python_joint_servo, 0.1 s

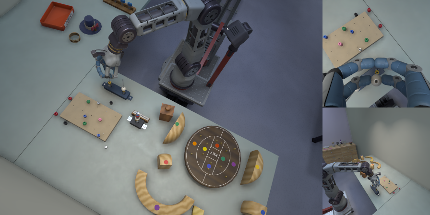R joints 35 -1 94 0 61 90, 722 -297 952, 36 -25 -90, -57 -82 0, 0, tips 18 -9 130, 18 4 130, -18 16 131, -18 -17 131. Torso joints 54. Base. Camera 1119 85 1781, -41 -8 -91, -45 89 12
arm.servo_j([0.603, -0.015, 1.641, -0.002, 1.057, 1.579])
arm.gripper.move(0.000)
arm.move_thumb(0.018, -0.009, 0.130)
arm.move_index(0.018, 0.004, 0.130)
arm.move_middle(-0.018, 0.016, 0.131)
arm.move_ring(-0.018, -0.017, 0.131)
torso.move(0.054)
base.move(0.000, 0.000, 0.000)

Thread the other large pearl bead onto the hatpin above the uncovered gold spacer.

arm.servo_j([0.602, -0.025, 1.701, -0.004, 0.989, 1.580])
arm.move_thumb(0.018, -0.007, 0.130)
arm.move_index(0.018, 0.002, 0.129)
arm.move_middle(-0.018, 0.013, 0.129)
arm.move_ring(-0.018, -0.013, 0.129)
